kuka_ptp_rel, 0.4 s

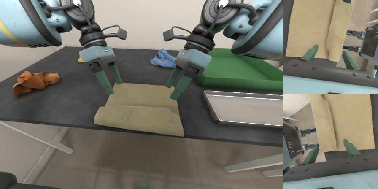R joints 144 30 -89 91 -50 89 -23, 490 -68 103, -32 34 -88, 94 1 -34, 81. L joints 153 38 -101 94 -44 86 -32, 492 126 103, -31 -35 -89, -94 0 33, 80. Torso joints 217. Base. Head 6 46. Camera 252 8 315, 69 7 -72, 10 -100 0

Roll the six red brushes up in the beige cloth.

R: PTP_REL {A1 3.52, A2 3.10, A3 -1.09, A4 13.69, A5 -12.36, A6 -10.23, A7 5.59}
R: GRIP(83.6)
L: PTP_REL {A1 -0.09, A2 4.52, A3 4.81, A4 14.21, A5 -14.83, A6 -9.17, A7 7.42}
L: GRIP(83.3)
